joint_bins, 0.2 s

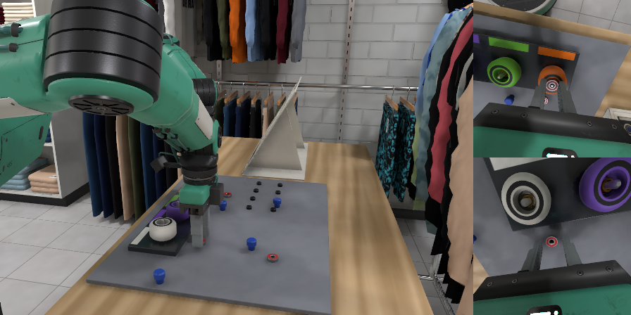R joints 103 32 -121 114 -89 63 -84, 503 -123 28, 0 0 -100, 30 95 0, 36. L joints 96 39 -106 115 -91 77 -122, 508 143 70, 0 0 -100, 30 95 0, 21. Torso joints 553. Base. Camera 503 -834 421, 10 95 -30, 100 -10 1

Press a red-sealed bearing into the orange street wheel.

128 128 128 128 127 128 128 83 128 129 128 129 126 127 129 0 128 128 128 128
